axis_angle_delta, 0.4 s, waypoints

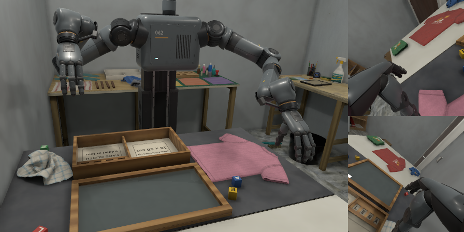R 408 -416 322, 0 0 -100, 100 0 0, 96, tips 17 -13 122, 29 106 123, 6 107 125, -18 107 121. L 645 269 121, 1 -1 -100, -100 -1 -1, 96, tips 17 13 122, 29 -106 123, 6 -107 125, -18 -107 121. Base. Camera 1278 -391 541, -88 31 -36, 32 95 4

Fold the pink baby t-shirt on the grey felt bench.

right position: 0.3 0.9 -0.2; rotation: -0.80 0.42 0.43 0.1; gripper: 9.0; thumb: 0.0 0.9 0.2; index: -0.1 -0.8 0.1; middle: 0.0 -0.9 0.0; ring: 0.1 -0.9 0.0
left position: 0.0 0.0 0.0; thumb: 0.0 0.0 0.0; ring: 0.0 0.0 0.0
base: 0.0 0.0 0.0
